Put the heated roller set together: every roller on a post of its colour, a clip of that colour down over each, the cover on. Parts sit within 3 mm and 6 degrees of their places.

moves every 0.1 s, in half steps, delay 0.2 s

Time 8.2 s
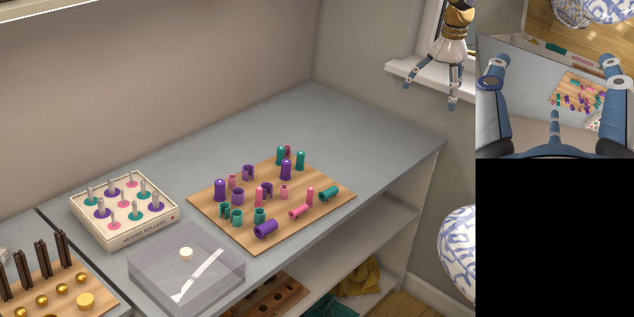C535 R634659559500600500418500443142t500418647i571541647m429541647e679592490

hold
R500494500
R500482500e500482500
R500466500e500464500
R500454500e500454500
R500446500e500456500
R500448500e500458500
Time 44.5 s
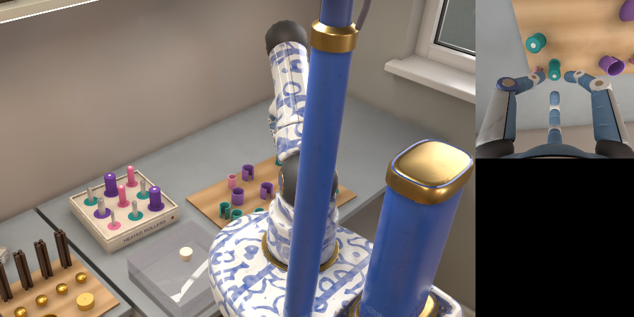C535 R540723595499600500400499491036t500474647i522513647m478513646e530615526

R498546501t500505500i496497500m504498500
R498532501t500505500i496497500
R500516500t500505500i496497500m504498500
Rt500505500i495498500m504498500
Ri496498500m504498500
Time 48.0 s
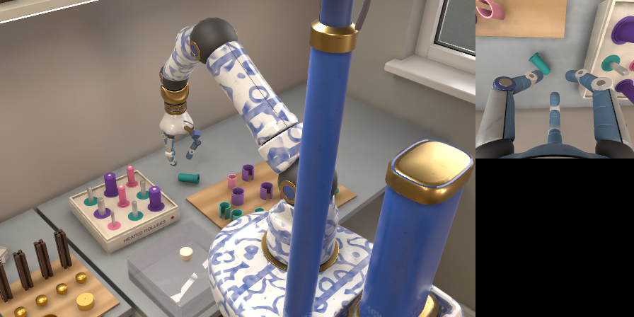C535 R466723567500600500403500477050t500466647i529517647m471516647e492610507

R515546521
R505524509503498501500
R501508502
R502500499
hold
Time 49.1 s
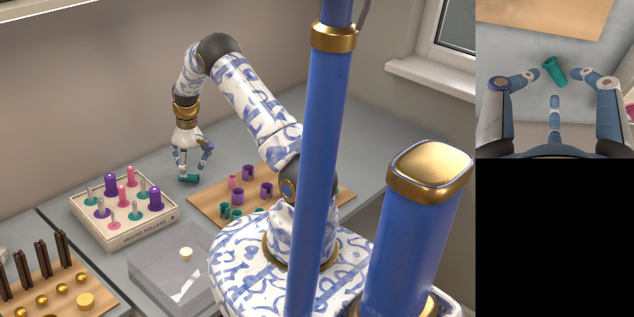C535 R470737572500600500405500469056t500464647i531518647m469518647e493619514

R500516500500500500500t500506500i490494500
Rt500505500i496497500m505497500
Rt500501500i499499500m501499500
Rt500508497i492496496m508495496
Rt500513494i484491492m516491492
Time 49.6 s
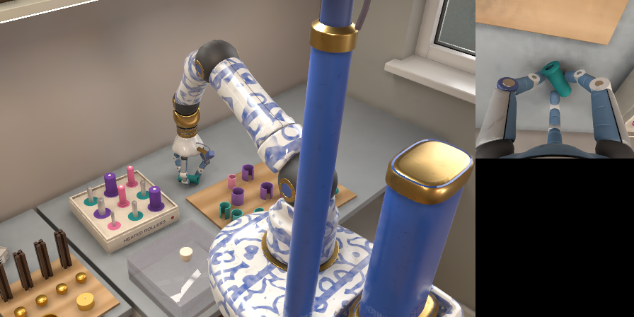C535 R470742572500600500405500469035t500475647i523513647m478512647e493623516

Rt500510496i487493494m513493494
R500498500t500508497i486492494m512495495
R500486500m510497496
R501474502500502500500
R503472501500512500500m510498497
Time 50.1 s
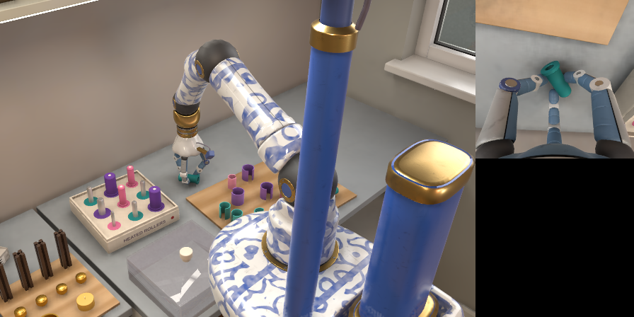C535 R470742572500600500405500469027t500480645i522512646m482508645e493623516

R502476499500526500500t500506498i487492495m509499497
R502486499498542501500
R501494497498552501500t500505498i488492495m509499497e484500489
R503498498500554500500t500506498i488493495
R503498498500556500500
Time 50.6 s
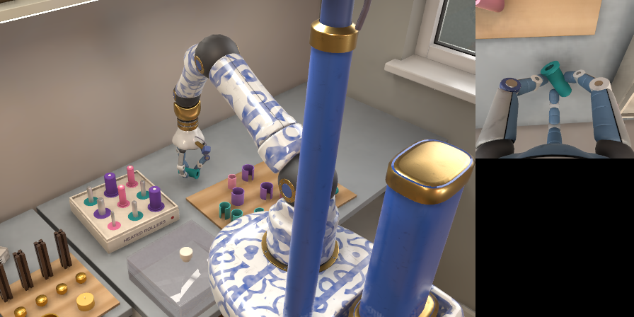C535 R471736572500600500400500492027t500480645i522512646m482509645e493620514

R503500498500556500500
R502500496500556500500t500505498i489493495m508500497
R502500496500556500500t500503499i491494496m507500498
R502500496500558500500i492495497m505501499
R501500497500556500500t500502499m504501499
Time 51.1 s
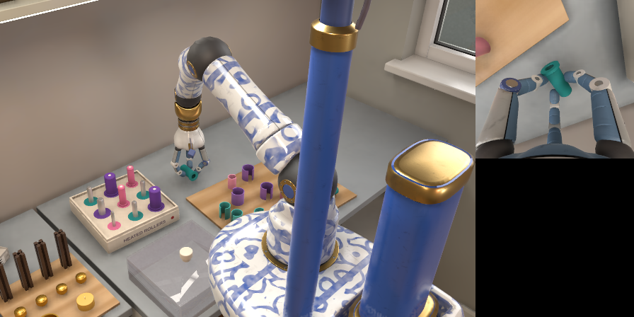C535 R471736572500600500409500542028t500480645i522512646m482510645e489620511

R501498497500556500500i492497497m504498498
R501498497500556500500i493497497m503498498
R500500496500556500500t500502499
R501500497500556500500t500504499i492495497m505498498e480508486
R500500496500556500500t500506498i490494496m509497497
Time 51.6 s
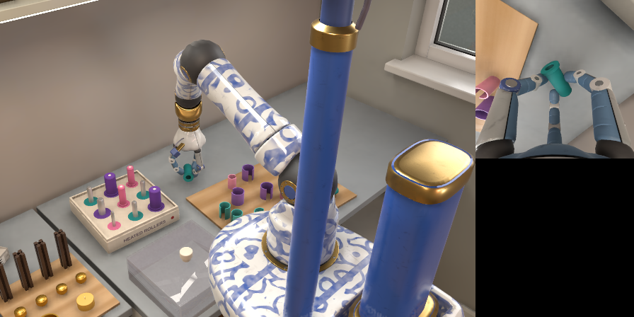C535 R472736571500600500443500582029t500479646i522513646m482509645e485621509

R500500496500556500500t500508497i488492495m511496496
R498500497500556500500t500507497i488493495m510497496
R499498498500556500500t500505498i489494496m507499497
R499498498500556500500t500503498i491495497m505500498
R498500497500556500500t500502499i492496497m504501499
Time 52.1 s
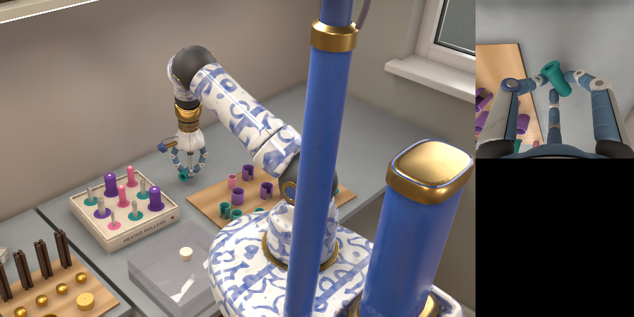C535 R471736570500600500492500600027t500481645i522512646m483509645e481623506

R498500497500556500500i493496497
R498500497500556500500t500504499i491494496m506500498
R499498498501556502500t500505498i489493496m508498497
R497498499500556500500
R497498499500556500500i490494496m507499497e483514487
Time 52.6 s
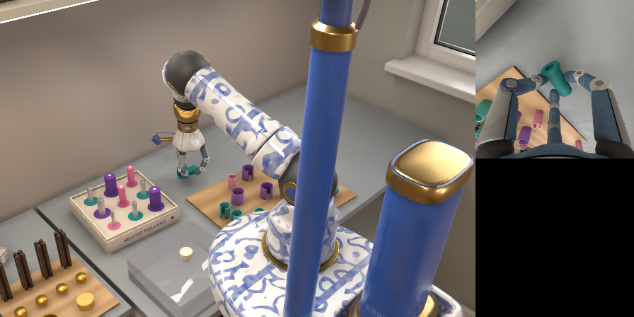C535 R471736569500600500543500590028t500480645i523512646m482510645e478625503

R496500498500556500500t500504498m506500498
R496502498500556500500t500503499i491495497
R496500500500556500500m505500499
R497502502500552500500m505497498
R497512499500542500500i491496496
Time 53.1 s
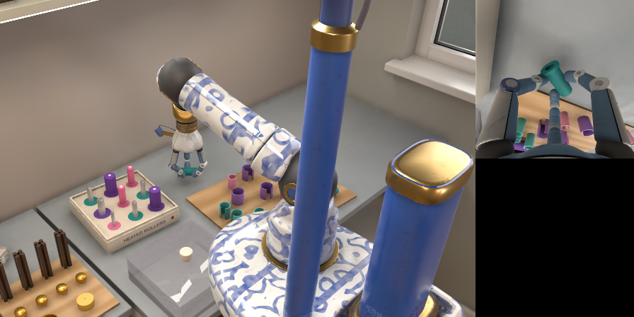C535 R470736569500600500585500552028t500480645i523512647m483510645e474628500

R500520500500530500500t500503499m504498498
R500524500500516500500t500499500i495498498m501501499
R500526500t500491501i502502500m494505501
R500516500t500487501i507504500m489508501
Rt500487501i508505500m489508501
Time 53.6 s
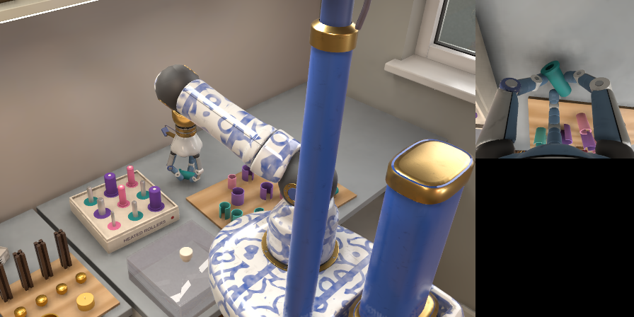C535 R470741569500600500595500531031t500478646i523513646m481509645e473632501

hold
R500500500t500497500i503502500
R500496500m499501500
R500476500
R502456499501498502500t500503500i498499500m502499500
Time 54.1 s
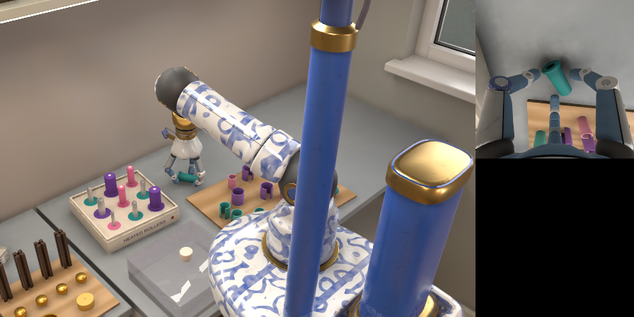C535 R470742569500600500595500531053t500465647i530517646m470517646e473633501

R502458499503480510500t500505500i496498500m504498500
R504472500506462518500t500505500
R504484500509452523500t500501500i499499500m501499500e535452512
R504488500511450523500t500505498i493496498m507496498
R503490498513450522500t500501500i499499500m501499500
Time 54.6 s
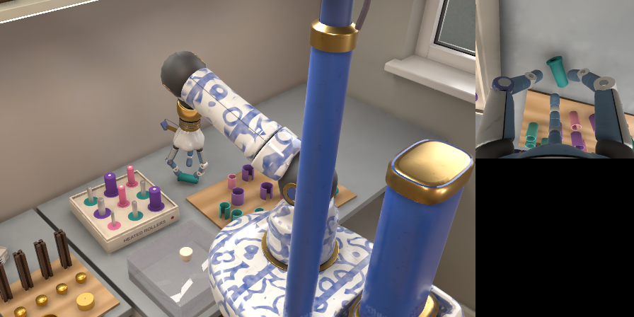C535 R470734569491600502587507548045t500470647i527516646m473516646e476624501

R504490500516450523500t500505499i494497499m506497499
R504490500519450524500t500499501i501501501m498501501
R505490501520450523500
R507492500524450521500e556478528
R508494502526452520500e553486527
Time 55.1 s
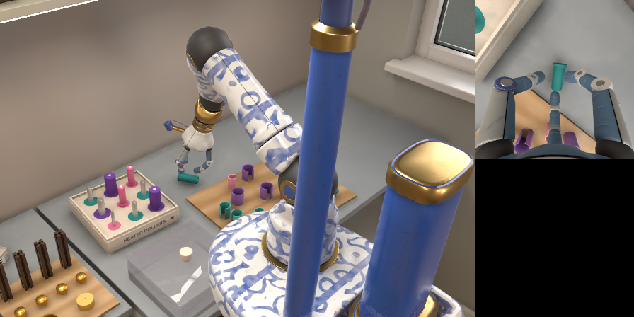C535 R470731569466594508551511586039t500472646i524514646m476514646e492611508

R510498501528452520500t500499500
R511502503530454519500
R511506503533456520500
R507510500533456520500
R507510500533460517500e535520528
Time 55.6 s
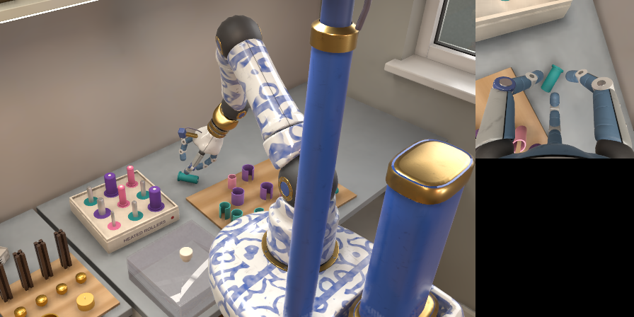C535 R472730570448584512514495599042t500471647i525515646m475515646e504609514

R505510501532464516500e526524524
R503510501527472514500
R503510501519480509500
R502508499512488505500
hold
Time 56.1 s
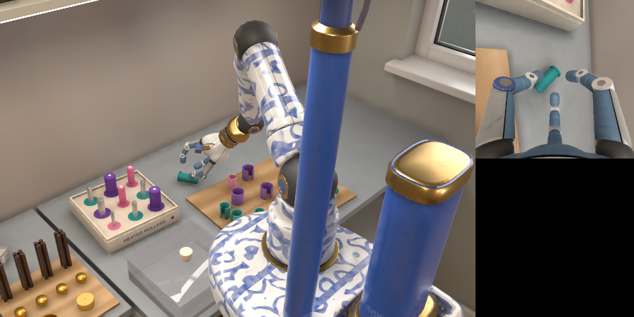C535 R473733570432572515486468594042t500471647i525515646m475515646e513614522

hold
hold
R501518502500504500500
R501534502500508500500t500503500i498499500m502499500
R499538503t500508500i493496500m507496500
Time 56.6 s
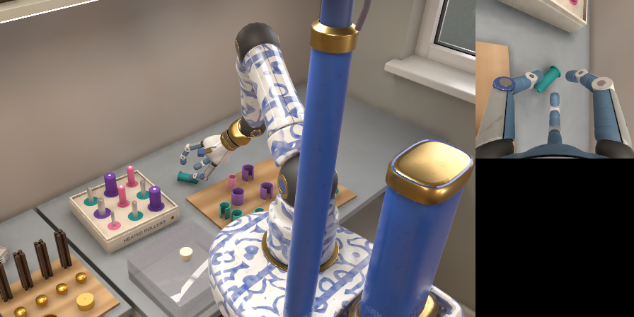C535 R473735570431570515484464592042t500471647i525515646m475515646e514617523

R501528502t500502500i498499500m502499500
R500516500t500506498i491495497m509495497
Rt500503500i498498500m503499500
Rt500504500i497498500m503498500
Rt500498501i499499501m497501501
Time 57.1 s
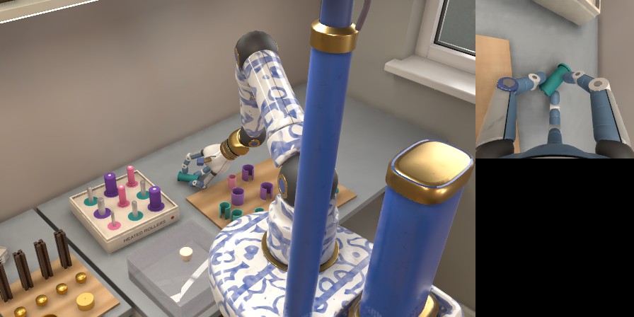C535 R473741570431570517487464592027t500477646i518510645m481511645e514622526

Rt500502499i497498499m504497498
Rt500509496i489494494m512493494
R500494500t500517493i482490490m520488490
R502474499499502498500t500516493i484491491
R500452496496502493500t500512495i490494496m514489493
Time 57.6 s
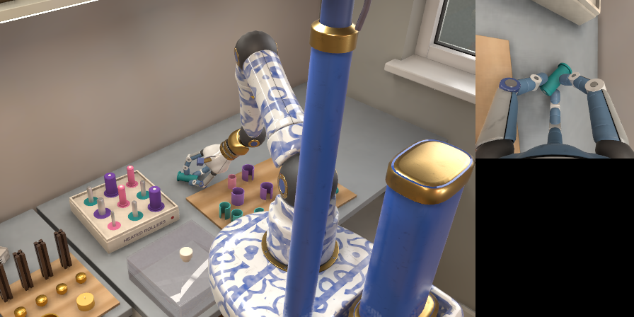C535 R473741571431570517487464592020t500480646i512507643m484511645e514621525

R488430484491502480500t500509496i498499500m510489494
R477418472485502467500t500510496m511487493
R465420456482502457500t500512494i497499498m512485491
R457428446478504450500t500514494i495497497m514484490e408442394
R451440441477506446500t500515493i494497496m515483489e391470390
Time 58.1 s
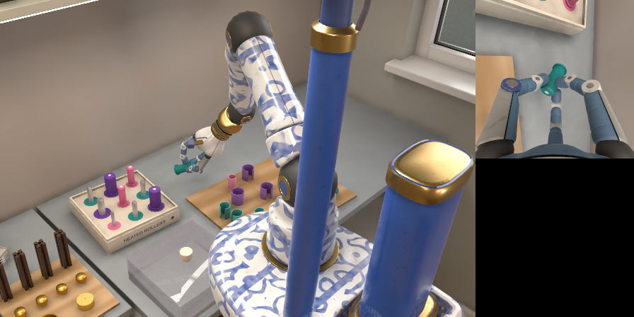C535 R469724565448585511482477596016t500480646i509505642m485512645e506603510

R444448436479506445500i494497497m515483489e391496395
R444458433481506444500m514482489e399518407
R443464431481506444500
R442466430483508443500
R441466428482508441500i496498498m514481489
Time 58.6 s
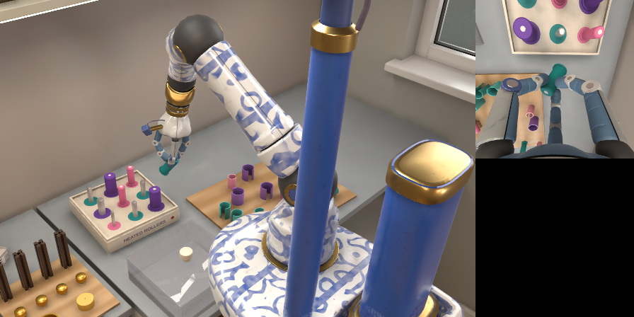C535 R456711548493600495482504598015t500480646i508504642m484511645e480602485

R441468428483506443500
R441474428484504445500
R442482425485504446500
R443494427487506454500i497499499m514481488
R459510445490504471500
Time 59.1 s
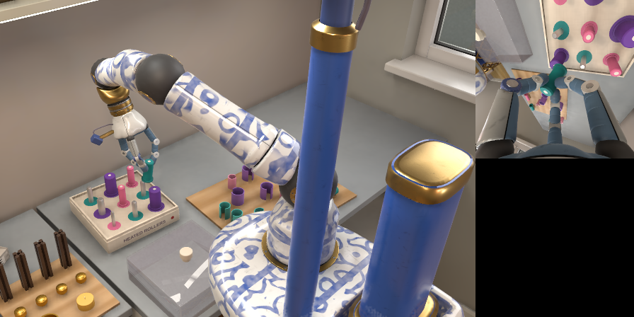C535 R442703528541589481494524597016t500480646i507504642m484510646e465621478

R476522468494502485500t499515493i498500500
R491520484
hold
Ri499500500m514480488
hold
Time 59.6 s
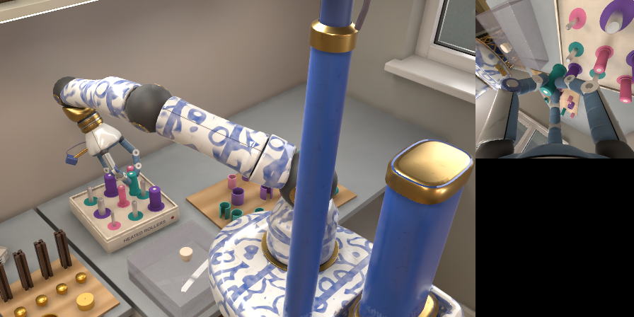C535 R437706519552582476500528596016t500480646i507505643m484510646e461633480

R499502498
R497514499501500506500t499515492i500501500
R497528499505500513500
R497536499505500513500e494492478
R499540498502500508500t499515492i501500500
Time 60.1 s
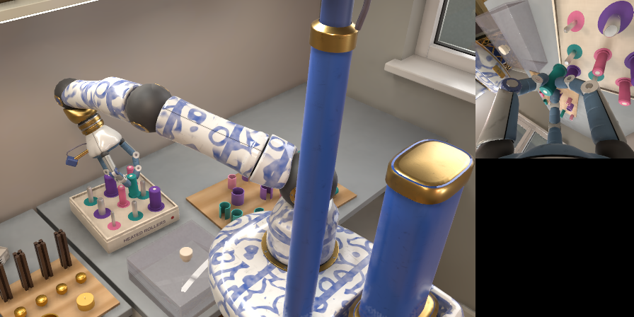C535 R436709519548584477499527596016t500480646i508505642m483510646e461631479

R500554500502500503500
R501564502t499512495i501500501m513489492
R500556500t500504498i500500501m504495497
R497538499t500499500i500501500m499500500
R499518498t500498500i501501500m498499500
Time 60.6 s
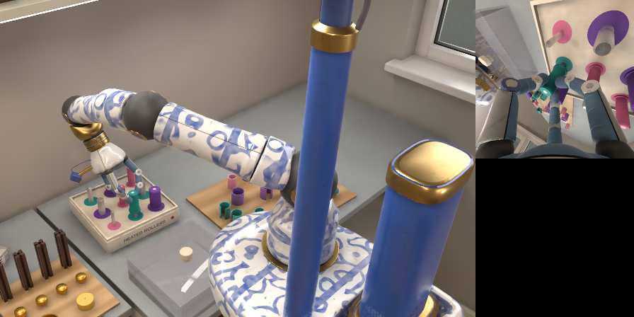C535 R436722519546586478498525597017t500480646i508505643m484510646e460636478

R500506500t500498500i502501500m499500500
Rt500498500i503502500m499500500
Rt500494500i508504501m495502500
Rt500493500i512507502m493503500
Rt500495501i512507503m493503500
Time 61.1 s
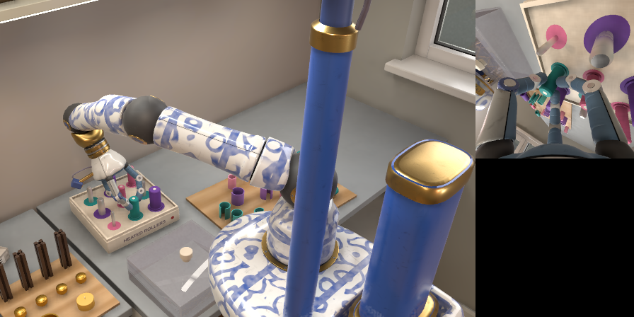C535 R436726519545586478498525597024t500476646i511507643m480512646e459639478

R500482500i510505503m497502501
R502460499501498502500i504502502m500500501
R508448502m501500500
R516446507t500506498i493496498m507496497
R542456524501500502500t500503500i499500500m502499500
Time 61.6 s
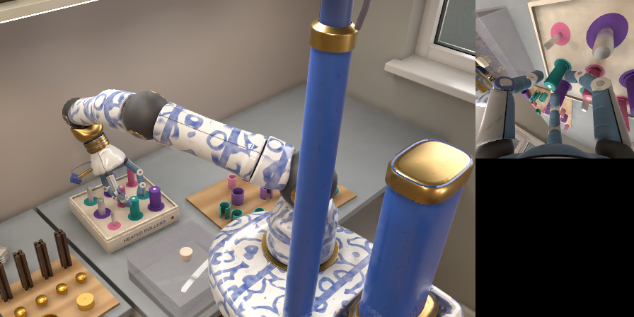C535 R436719519545587479497525597040t500471647i523513646m475515647e460633477

R572472539500500504500t500506498i494496497m507496497
R596486553502500508500t500498501i503501501m498501501e523446503
R606496558506500510500t500499501m499500501
R612502560507500512500
R612506560507500512500
